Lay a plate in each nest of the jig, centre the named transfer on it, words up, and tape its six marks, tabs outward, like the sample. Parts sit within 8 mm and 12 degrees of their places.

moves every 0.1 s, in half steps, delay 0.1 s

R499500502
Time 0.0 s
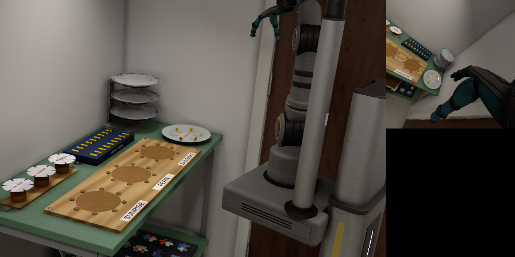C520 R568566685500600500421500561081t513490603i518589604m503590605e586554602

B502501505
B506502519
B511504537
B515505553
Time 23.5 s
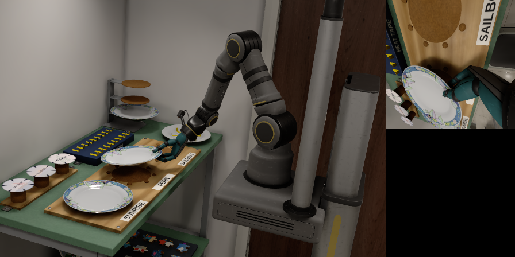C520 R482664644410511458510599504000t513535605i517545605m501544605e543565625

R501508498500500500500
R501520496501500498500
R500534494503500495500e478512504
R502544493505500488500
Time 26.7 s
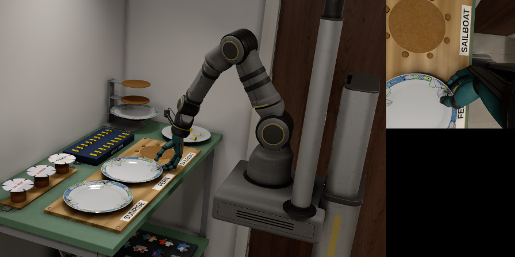C520 R487672645428562467556579526033t512520605i517565604m503565604e538563611

R517434591500526515500i500496501m500496501
R510460626502538522500
R506482655502548529500m499497501
R505498670503554530500
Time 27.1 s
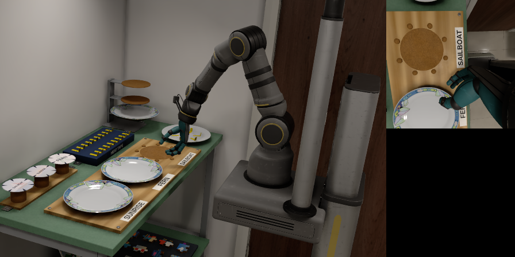C520 R489663658420556477553583518031t512518604i517562605m504562605e544560612

R504502674503558532500
R504504674503558532500m500499500
R504504674503560532500
R502506675503560532500
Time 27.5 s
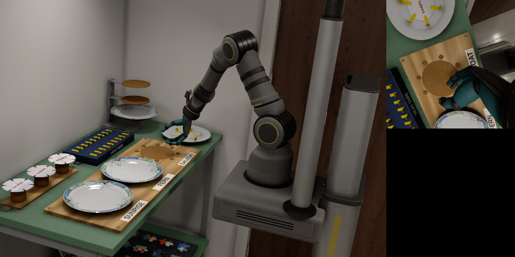C520 R489662684409542503542590505031t512518604i518561605m503561605e540566622

R502506675503560532500
R499506673503560532500
R495506673503558532500
R489508668503554530500
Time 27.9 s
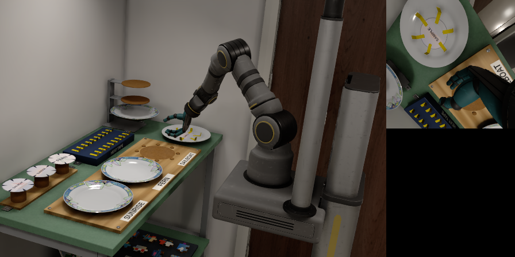C520 R489662711409527531527596496031t512518604i518561605m503561605e538574634

R473514648503544524500
R457520621503532518500
R452520583
R455518553502510506500
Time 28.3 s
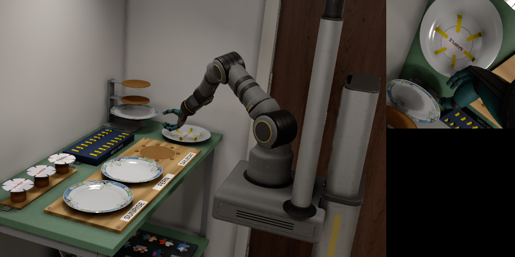C520 R485664734415516550514599492031t512518604i518561605m503561605e536587645

R469512528
hold
hold
hold
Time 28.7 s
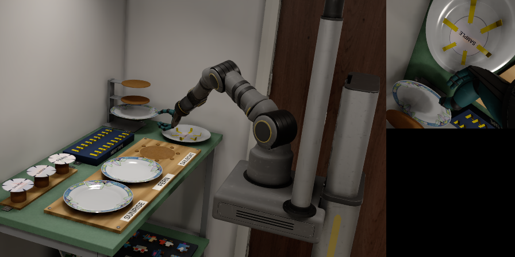C520 R480666739416514553512599492031t512518604i518561605m503561605e534595648

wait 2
R491500505t500504500i500495500m500495500
R480502510
R465504521i500495500m500495500
R454508526t500504500i500494500m500495500
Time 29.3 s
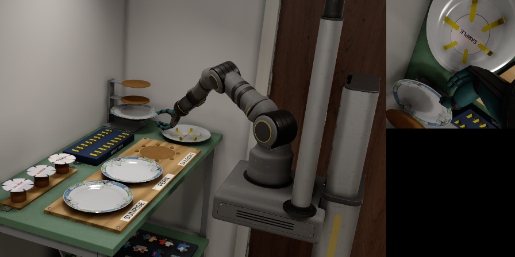C520 R479666740416514553512599493025t512520604i517558605m503558605e533596648

R452508529i500495500m500495500
R459506523t500503500i500494500m500495500
R471504515t500503500i500494500m500494500
Rt500504500i500494500m500494500
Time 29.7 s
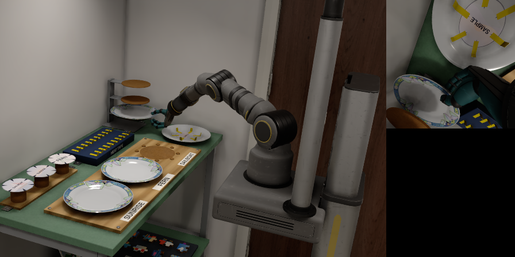C520 R472667743416514553512599492015t513524604i517552606m503552606e532605650

Ri500494500m500494500
Rt500504500i500494499m500494499
Rt500504500i500495499
Rt500504500i500499499m500499499
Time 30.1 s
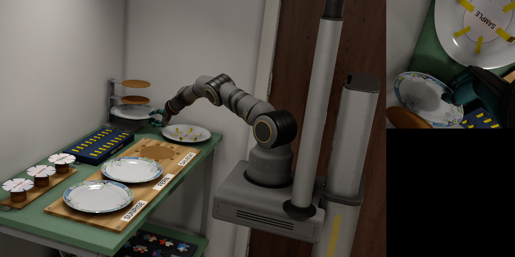C520 R470668744416514553512599492005t513528604i518546606m503545606e531607651

Rt500504500m500501500
Rt500505500
Rt500505500
R501490498501500502500t500504499i500496499m500497499
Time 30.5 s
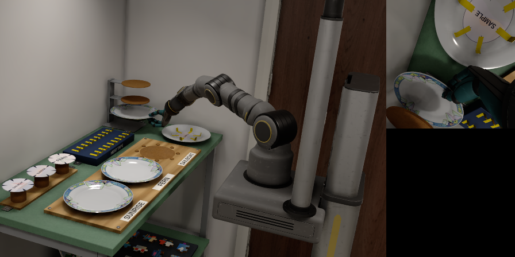C520 R470668744416514553512599492001t513532605i518546605m503546606e531607651

R501482498503500503500t502515493i499488495m501493496
R505470496505500509500t503525486i498481490m501489494
R512460492507500510500t504528484i498480489m501488494
R535464479e512432486
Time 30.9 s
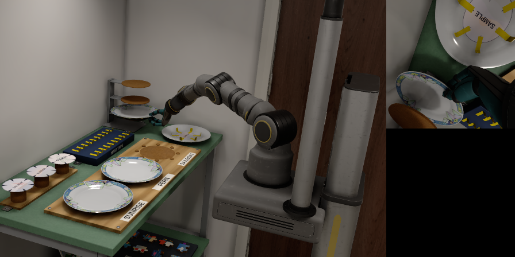C520 R471666744416512553511599493000t513534604i518544605m504545605e532605650

R558474462504500507500i498482490e519416480
R580484447t504529484
R593490435
R599494427
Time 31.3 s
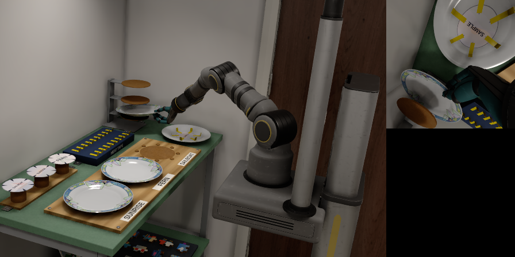C520 R477662740416508554507600495000t513533604i518544605m504544605e534594648

R599496418501496502500
R591498406500492500500
R579500393500488500500
R560502378500482500500
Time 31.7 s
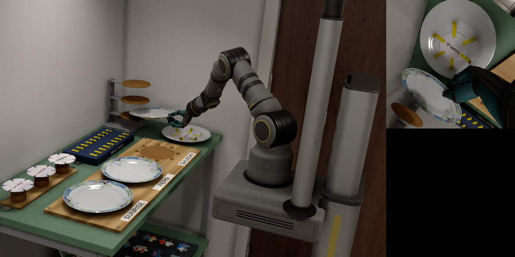C520 R492661729415508553507600496000t513533604i517544605m504544605e541581644

R542506367500478500500
R524508357500472500500
R513508354499470498500
R506508358499470498500
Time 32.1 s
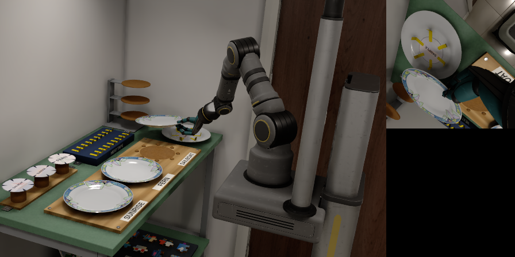C520 R501662710411509545508600496000t513533604i517544605m504544605e546572637

R503508370499472498500
R502506387500476500500
R502504408500480500500
R500502431501484502500
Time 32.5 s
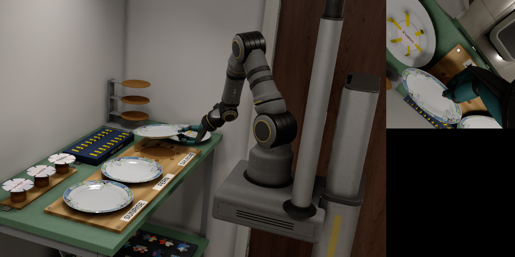C520 R502664690406511532510599497000t513533604i517544605m504544605e548566631

R501502454
R498500473
hold
hold
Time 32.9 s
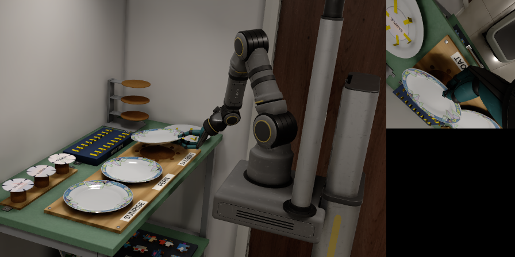C520 R502664681404511525511599497000t514533604i517544605m504544605e549564629

hold
hold
R499510498500500500500
R499520496499500498500
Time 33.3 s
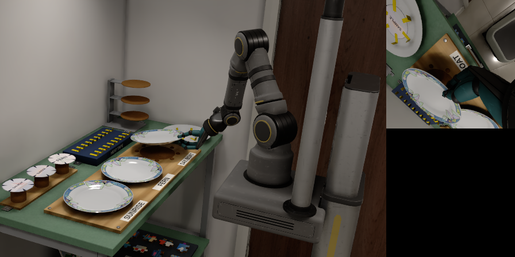C520 R502664680404511525511599498000t513533604i517544605m504544605e549564629

R496534495498500492500
R496542493497500488500t502529484e472518510
R496542493493498477500
R496536495490500465500
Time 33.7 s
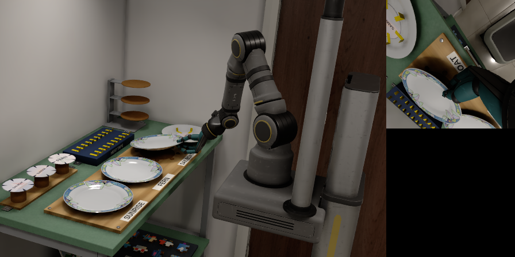C520 R501670679405517524517599496000t513533604i517544605m504544605e546567630

R497526497487500458500
R498518501486500452500
R497512503488500452500
R495510506489500449500
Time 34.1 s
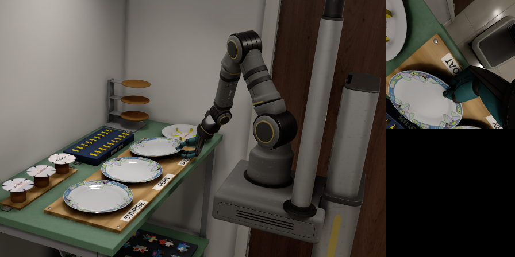C520 R501675678411540522539592489000t512534604i517544605m504544605e543566627

R495508506491500455500
R497506505492500461500
R499504502t504526486m501489493
R501502502497502484500
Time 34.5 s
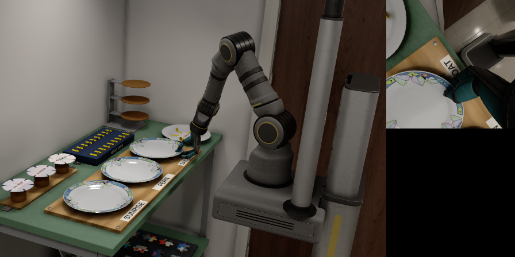C520 R501677678420557520556582486000t512536603i517545605m504545606e538567623

Ri498480489m499487492
hold
hold
hold
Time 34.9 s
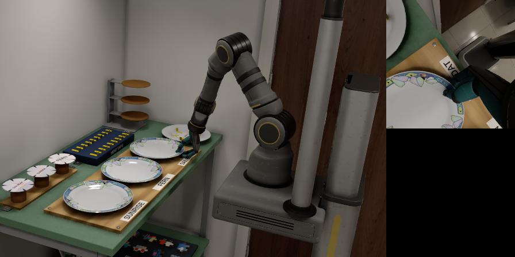C520 R501677679423561520559579485000t513535603i519545605m507545606e536568622

R498500501499500498500t502520490i498485493m498489493
R498498501t500507497i499495498m499496498
Rt500499500i501500500m500501500
R498496501t500499500i501501500m500501500
R500496500t500498500i501502500m500502500
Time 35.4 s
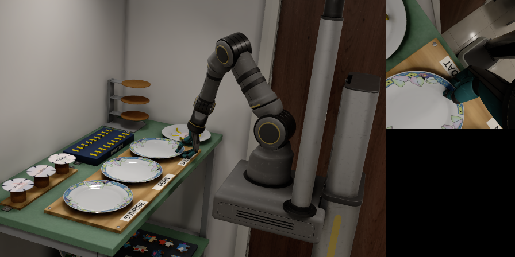C520 R501677679424562520560579484000t513534603i519546606m507546606e536568622

R504494499t500498500m500502500
R514490498t500494500i501505499m500506499
R525484495t500493501i500507499m498507499
R537472491i499507499m498507499
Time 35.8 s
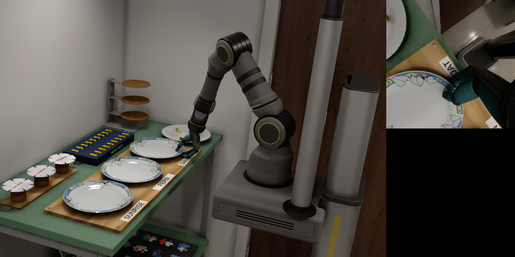C520 R502676678424562520560579484007t513530603i519550605m507550605e536568621

R543460489m496505500
R536438489i498502500m497502499
R529422491t500499500i499500500m497500499
R517426495i500498501m499498500
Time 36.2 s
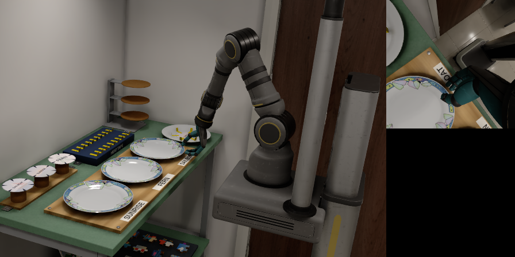C520 R508669677424562520560579485017t513526604i518556605m503556605e541564618

R510440497m500498501
R504464501m501498501
hold
R500492500i500499500
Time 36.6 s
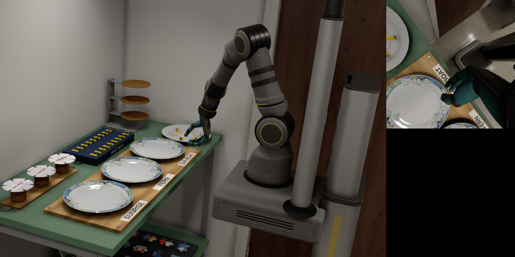C520 R509661676424562520560579484016t513526604i518554606m503554605e547559613

hold
hold
hold
B501501500
B507506500
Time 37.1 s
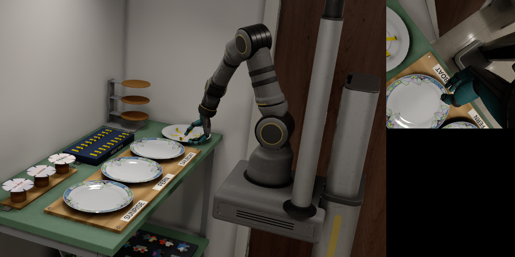C520 R510660676424562520560579484015t513526604i518553606m504554605e548559613

B518516500
B530527500
B538534499
R496500499 B539535499
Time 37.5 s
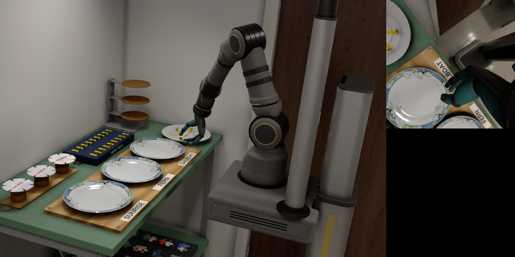C520 R502660674424562520560579484015t513526604i518553606m504554605e540559610

B534531499
B524522500
B511510500
hold
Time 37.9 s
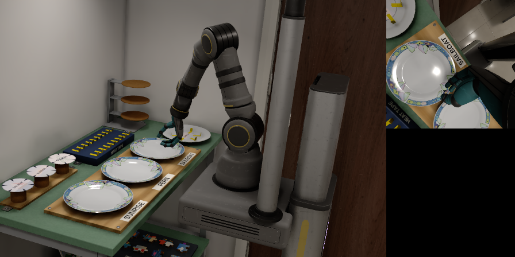C520 R484660666424562520560578484015t513526604i518553606m504554605e523559603

hold
hold
hold
hold
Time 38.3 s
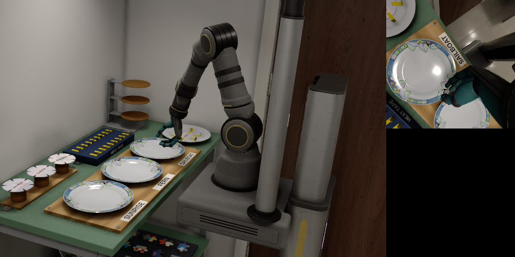C520 R484660666424562520560579484015t513526604i518553606m504554605e523559603

hold
R492500494
R482500482501498502500
R464500463501494502500
R446500443499490504500
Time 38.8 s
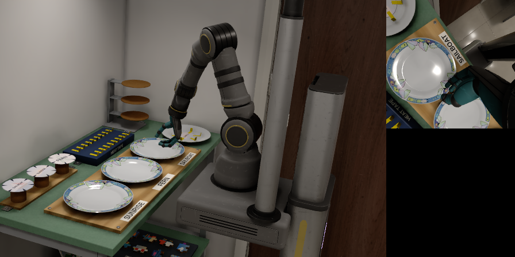C520 R483660666424562520560579484015t513526604i518553606m504554605e523559602

R424498420500486506500
R406498401500484508500
R394498388501482510500
R387498381499480511500
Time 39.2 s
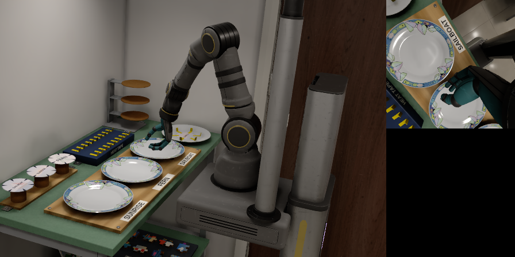C520 R474660655421560515558580488015t513526604i518553606m504554605e524558599

R384500378499480511500
R384500378499480511500
R384500376499480511500
R384498376501478510500
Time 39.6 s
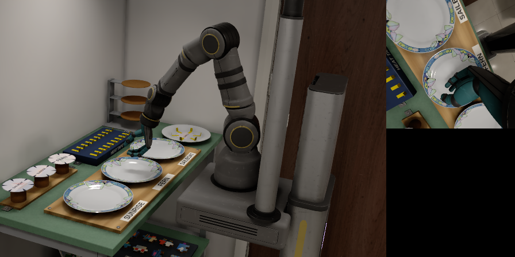C520 R457660637417555507555583494015t513526604i518553606m504554605e522558595

R384498376499478511500
R384498378500478513500
R384498376499480511500
R384498376499480511500
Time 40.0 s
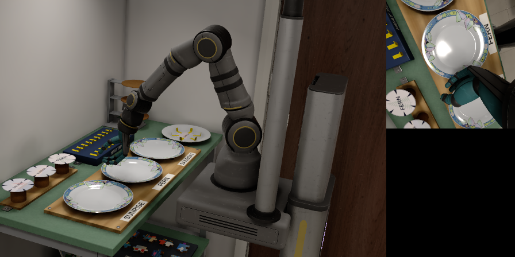C520 R439660618414551498551586500015t513526604i518553606m504554605e517559590

R384498376501480510500
R384500378501480510500
R387508386501480510500
R391518399499484511500
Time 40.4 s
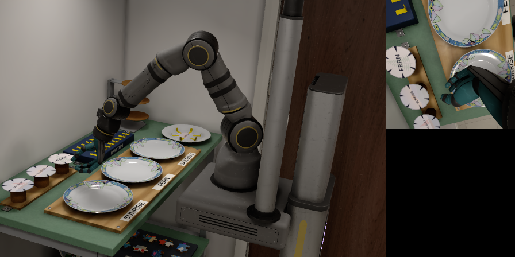C520 R422659599412546489546589505015t513526604i518553606m504554605e509564584

R402534423498488509500
R414548448
R426552470499496502500
R437548483
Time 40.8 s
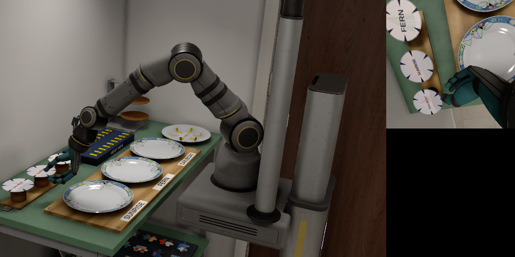C520 R407663585411543483542590508015t513526604i518553606m504554605e499572579

R449536490
R458526494
hold
hold
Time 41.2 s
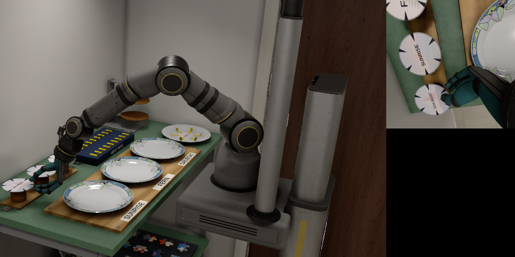C520 R398670582411543482542591508015t513526604i518553606m504554605e492581577

hold
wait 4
R501498504
hold
hold
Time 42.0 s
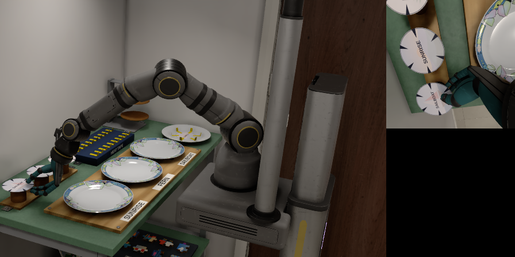C520 R396671582411542482542591508015t513526604i518553606m504554605e491582577

R501498504
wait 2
Rt500504500i500494500m500495500
hold
Ri500494500m500495500
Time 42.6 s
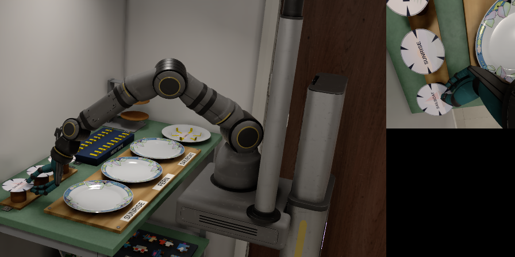C520 R396670583411542482542591508012t513527604i518551606m504552606e491582577

Rt500503501i500494500m500494500
Rt500503501i500494500m500495500
Rt500504500i500495499m500494499
Rt500506499
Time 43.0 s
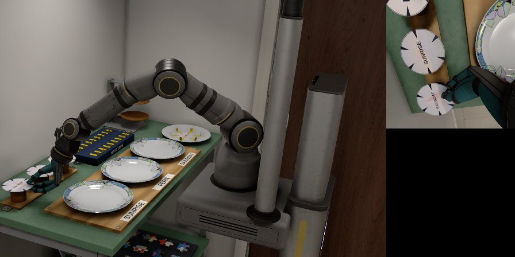C520 R396670583411542482542591508001t513531605i518544606m504545606e491582577

Rt500504499i499497499m500499500
Rt500505498i499496499
Rm500500499
R501494502m500499499
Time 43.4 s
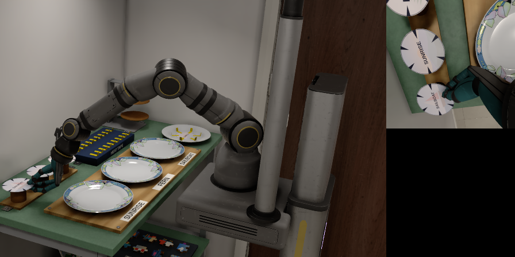C520 R396670583411542482541591508000t513532605i517543606m504544606e491582577

R501484502
R501466504
R506448507
R522442525
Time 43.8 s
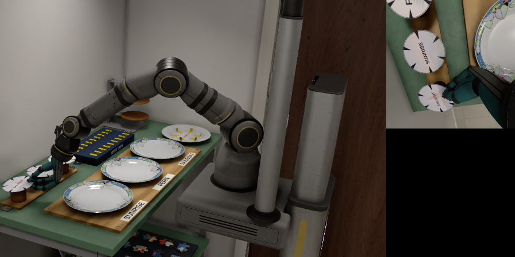C520 R396668583411542482541591508000t513532604i517541605m503543605e492581577

R549452552
R574470582501502498500
R593484602
R603494613
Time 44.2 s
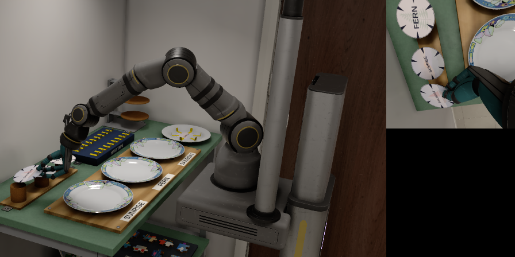C520 R403661590411543482542591508000t513532604i517541605m503543605e497574580

R608498616499502498500
R608500618499502498500
R609500616499502496500i500499500
R609500616
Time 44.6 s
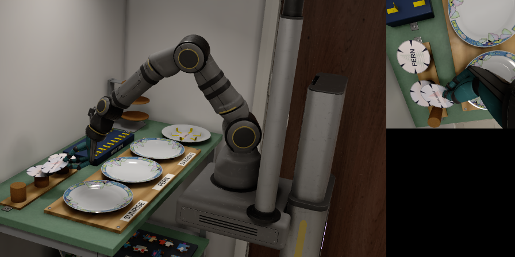C520 R419661608411543483543590508000t513532604i517541605m503543605e505567589

R609500616501502496500
R608502616
R608502618501502498500
R608502618
